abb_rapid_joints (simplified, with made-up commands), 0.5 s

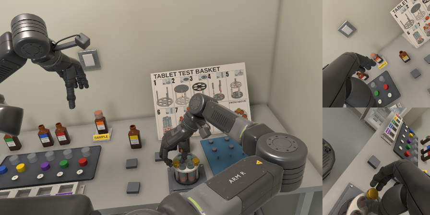R joints 87 58 -89 86 123 -74 -74, 459 -264 108, 0 0 -100, -10 99 0, 24, tips 15 27 124, 24 66 125, 6 66 125, -9 40 64, -21 39 58. L joints 112 12 -64 93 73 -112 74, 437 -12 407, 0 0 -100, -100 0 0, 96, tips 15 12 123, 21 -106 124, 4 -106 125, -13 -107 122, -28 -104 102. Torso joints 309. Base. Camera -198 -300 721, 85 8 -51, 2 -99 -11
T_ROB_R: MoveAbsJ [86.6,58.1,-88.7,86.5,122.7,-74.1,-73.6], v10, fine, tool0;
T_ROB_R: g_MoveTo 23.7;
T_ROB_R: Set_thumb [14.7,27.4,124.2];
T_ROB_R: Set_index [23.7,66.3,125.2];
T_ROB_R: Set_middle [6.3,65.8,124.7];
T_ROB_R: Set_ring [-9.5,40.2,64.2];
T_ROB_R: Set_little [-21.2,39.4,57.8];
T_ROB_L: MoveAbsJ [111.7,11.7,-64.1,93.0,73.2,-112.1,74.4], v10, fine, tool0;
T_ROB_L: g_MoveTo 96.0;
T_ROB_L: Set_thumb [15.1,12.0,123.1];
T_ROB_L: Set_index [21.1,-105.6,124.2];
T_ROB_L: Set_middle [4.0,-106.2,125.3];
T_ROB_L: Set_ring [-12.5,-106.9,121.5];
T_ROB_L: Set_little [-28.1,-104.4,102.2];
Set_torso [309.0];
Set_base [0.0,0.0,0.0];

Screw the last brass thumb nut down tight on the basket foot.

T_ROB_R: MoveAbsJ [90.0,67.3,-93.9,102.3,107.6,-52.9,-34.1], v150, fine, tool0;
T_ROB_R: g_MoveTo 1.4;
T_ROB_R: Set_thumb [18.4,58.2,112.2];
T_ROB_R: Set_index [21.7,50.6,120.2];
T_ROB_R: Set_middle [5.3,52.1,119.6];
T_ROB_R: Set_ring [-10.3,40.1,62.9];
T_ROB_R: Set_little [-21.4,39.3,57.3];
T_ROB_L: MoveAbsJ [111.8,11.7,-64.1,92.9,73.2,-112.1,74.4], v10, fine, tool0;
Set_torso [308.1];
Set_base [0.0,0.2,0.0];
